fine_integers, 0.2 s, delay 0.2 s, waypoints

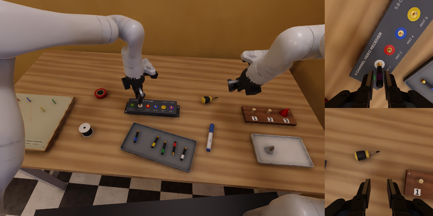R 500 -330 192, 45 0 -89, 1 -100 0, 27. L 565 71 98, 0 0 -100, -92 -39 0, 18. Camera 50 -4 670, 61 -4 -79, -7 -100 0
49969,-32976,19227,-30558,-155,-7204,2742,56474,7114,9783,-26137,17345,7,1770

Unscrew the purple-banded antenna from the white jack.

49984,-32990,19262,-30590,-244,-7170,2742,56508,7097,9857,-21339,23021,19,1769
